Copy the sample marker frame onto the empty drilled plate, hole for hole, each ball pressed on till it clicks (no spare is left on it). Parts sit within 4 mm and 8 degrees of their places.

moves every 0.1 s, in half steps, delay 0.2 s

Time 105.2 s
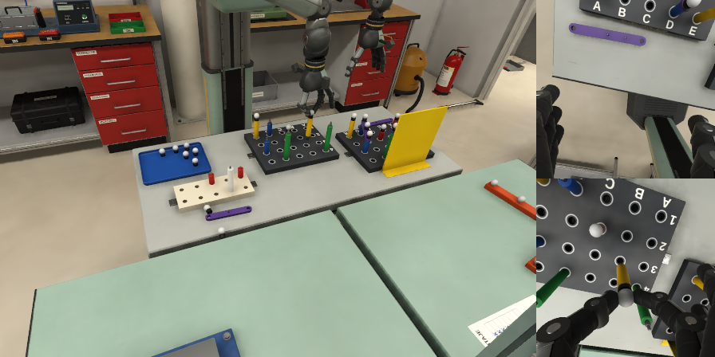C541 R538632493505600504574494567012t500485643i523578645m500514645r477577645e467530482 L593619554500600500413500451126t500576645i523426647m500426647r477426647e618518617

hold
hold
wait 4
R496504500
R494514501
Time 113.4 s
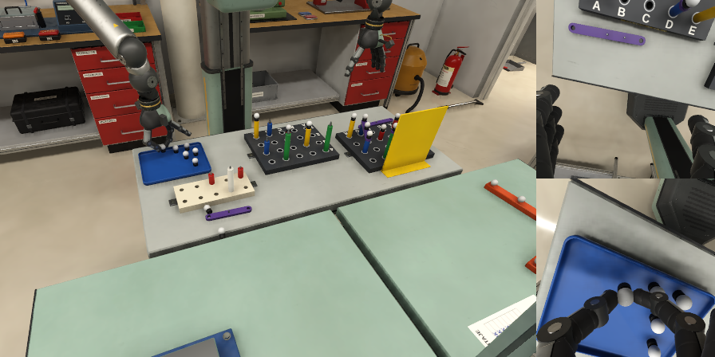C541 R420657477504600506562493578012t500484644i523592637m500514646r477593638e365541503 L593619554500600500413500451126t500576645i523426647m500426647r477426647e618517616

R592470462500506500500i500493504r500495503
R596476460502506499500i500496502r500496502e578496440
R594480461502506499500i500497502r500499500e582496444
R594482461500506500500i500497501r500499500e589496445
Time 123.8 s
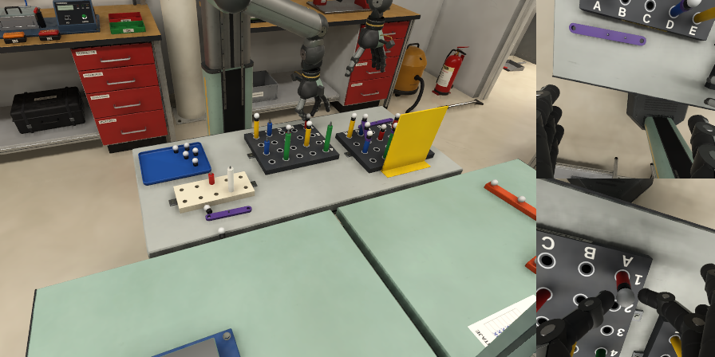C541 R541651520505600505574493566027t500477643i523584642m500522646r477584642e477546488 L593619554500600500413500451126t500576645i523426647m500426647r477426647e618518616

R494448501500498500500r500507494
R486430498500496500500i500504497r500504496e490452489
R465424490500494500500i500502498
R443426482500492500500r500502499
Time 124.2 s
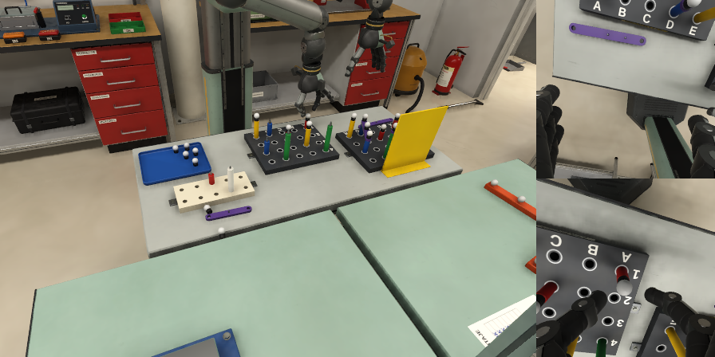C541 R540644520506600505574492567038t500471645i523600631m500527647r477599632e476542487 L593619554500600500413500451126t500576645i523426647m500426647r477426647e618518616

R421450477500492500500
R408472472500492500500
R402492470500492500500
R404506469501492502500e416492475
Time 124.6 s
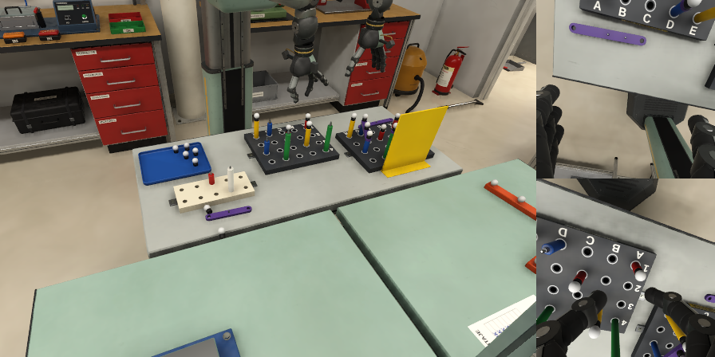C541 R530629517506600505570493571038t500471645i523602629m500527647r477603628e465532480 L593619554500600500413500451126t500576645i523426647m500426647r477426647e618518616

R404514469501494502500
R404518469498494501500
R405520471498492501500
R405520471500492500500
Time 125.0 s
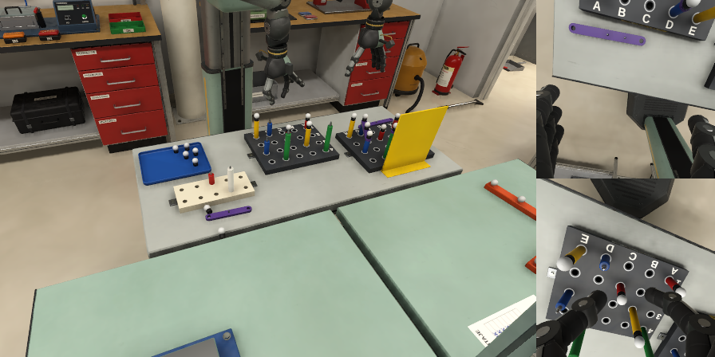C541 R509630510505600506566492574038t500471645i523602629m500527647r477603629e445530474 L593619554500600500413500451126t500576645i523426647m500426647r477426647e618517616

R404520469500492500500
R402522470498492501500e402506508
R402522470498492501500e403500514
R404520469500494500500
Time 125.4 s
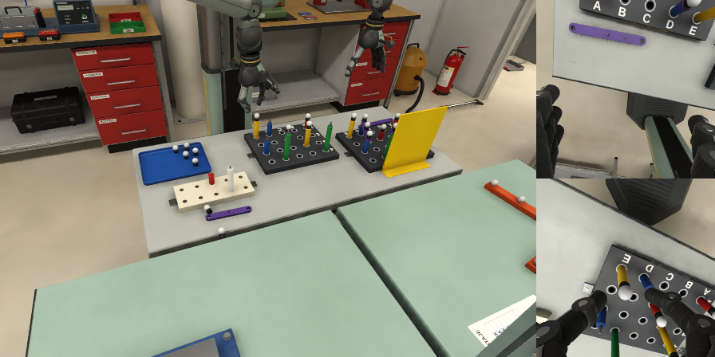C541 R486635502505600506561492579038t500471645i523602629m500527647r477603629e417533474 L593619554500600500413500451126t500576645i523426647m500426647r477426647e618517617

R406520469501494502500
R404522469499492503500
R407522470498492501500
R408526472498492501500
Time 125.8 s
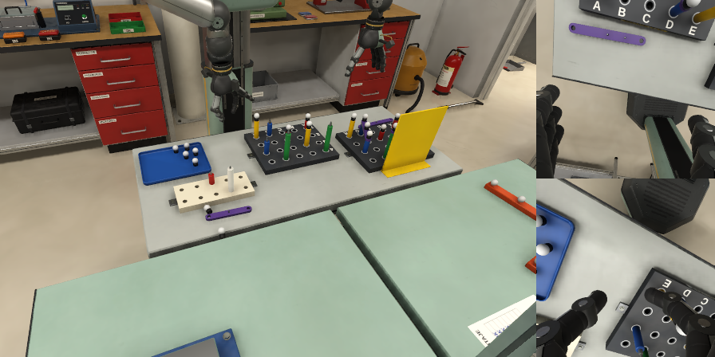C541 R467639497504600507557492582038t500471645i523602629m500527647r477603629e400534478 L593619554500600500413500451126t500576645i523426647m500426647r477426647e618517616

R410532471498492501500
R412538472498494501500
R428542478498494501500
R449544484498492501500
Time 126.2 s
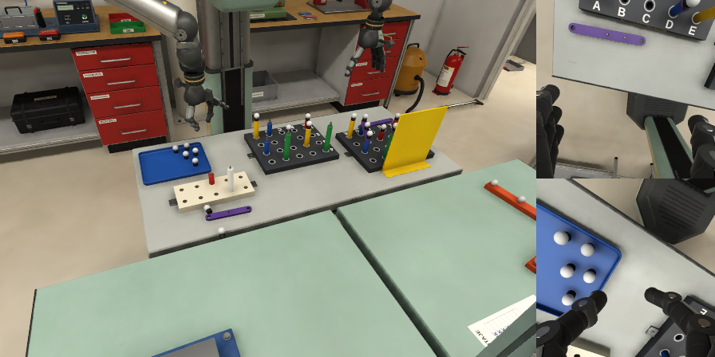C541 R447645490504600506552493585038t500471645i523602629m500527647r477603629e381537489 L593619554500600500413500451126t500576645i523426647m500426647r477426647e618517616

R472536491498492501500
R488526497
R498510501500498500500
R499502503
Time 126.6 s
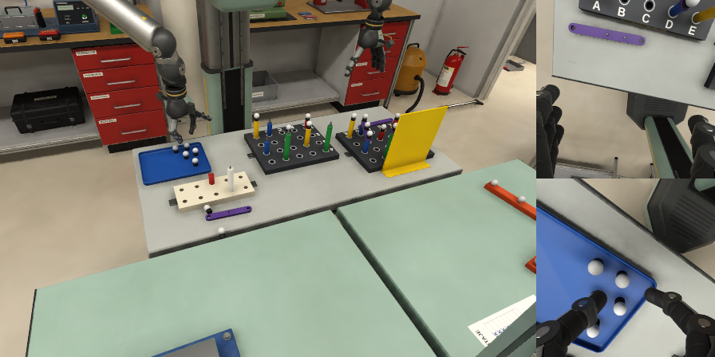C541 R436655487503600506548493588038t500471645i523602629m500527647r477603629e374540494 L593619554500600500413500451126t500576645i523426647m500426647r477426647e618517616

hold
hold
hold
R501498502
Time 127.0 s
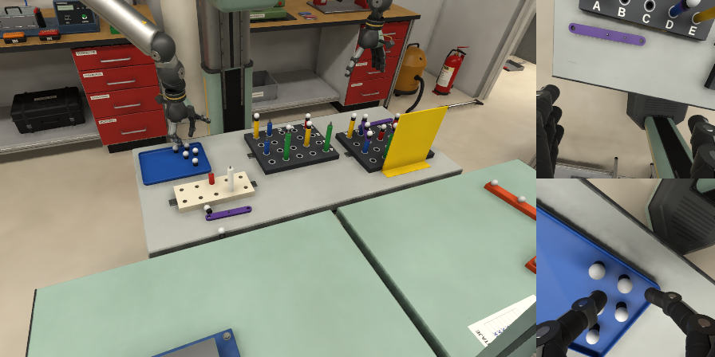C541 R435656487503600506547493588038t500471645i523602629m500527647r477603629e374540494 L593619554500600500413500451126t500576645i523426647m500426647r477426647e618517616

R503498503
hold
hold
hold
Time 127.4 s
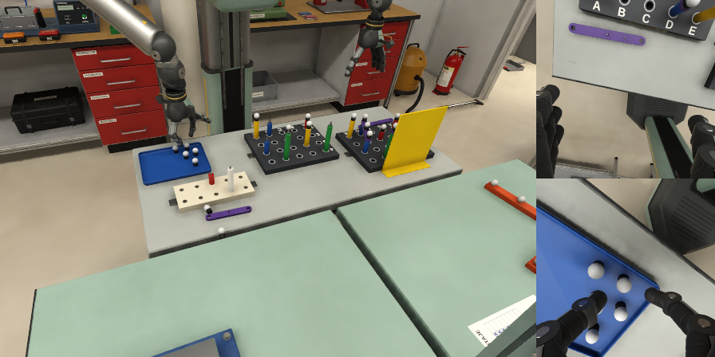C541 R436656487503600506547493588038t500471645i523602629m500527647r477603629e375540494 L593619554500600500413500451126t500576645i523426647m500426647r477426647e618517616

R499522503t500503500m500496500e505522497 Le498506501
R499540503t500507500m500493500e509534496
R499534503t500510500m500490500
R500512500t500512500m500489500
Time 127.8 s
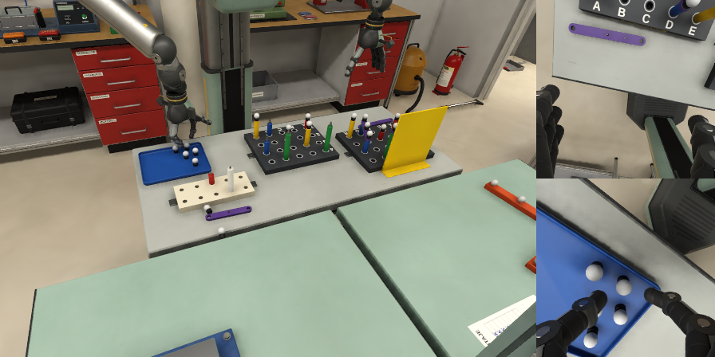C541 R436660487503600506547493588036t500472645i523602629m500526647r477603629e375542493 L593620554500600500413500451126t500576645i523426647m500426647r477426647e618518616

Rt500509497i500498502m500486495r500499501
Rt500501500i500501500m500499500r500500499
Rt500505499m500493498r500499500
Rt500517493i500496503m500476489r500498502
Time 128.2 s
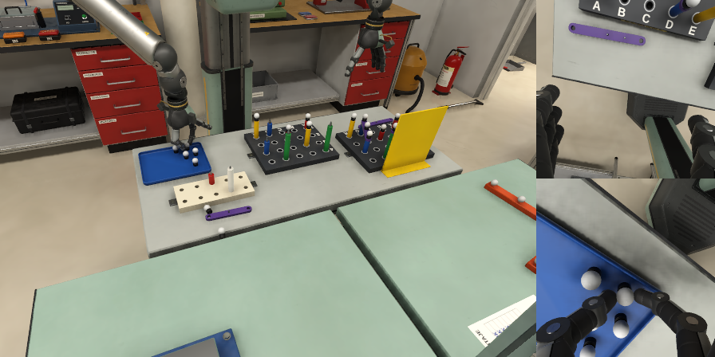C541 R436663487503600507547493588015t500482644i523602630m500515646r477602629e376545493 L593619554500600500413500451126t500576645i523426647m500426647r477426647e618518617

Rt500530484i500494505m500458473r500497503
Rt500534479i500493506m500453465r500495504
R500486500t500531482i500495504m500456469r500493505
R505470496t500529484i500496503m500458471r500493505
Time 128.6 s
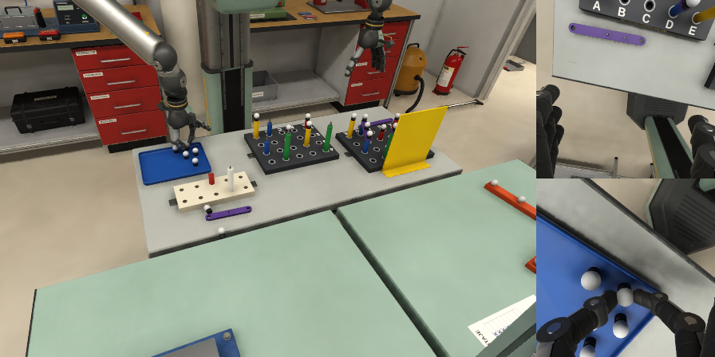C541 R436663487503600506547493588012t500484644i523596635m500514646r477598633e376545493 L593619554500600500413500451126t500576645i523426647m500426647r477426647e618518617

R513458481500504500500t500528485i500496503m500458472r500494504
R522452461500508500500m500459472r500493504
R536448439500512500500t500527485m500459473r500494504
R542452430501516502500r500494503
